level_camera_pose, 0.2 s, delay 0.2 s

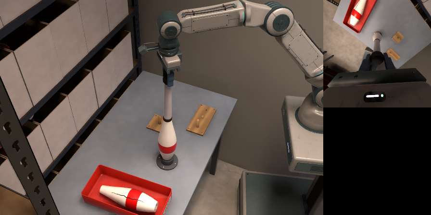R 18 827 969, 0 100 0, -33 0 95, 37. Base. Camera 1325, 0 71 71, 100 1 0
R505707492500600500467500595037 B500500500

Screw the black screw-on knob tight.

R504708492500600500554500584028
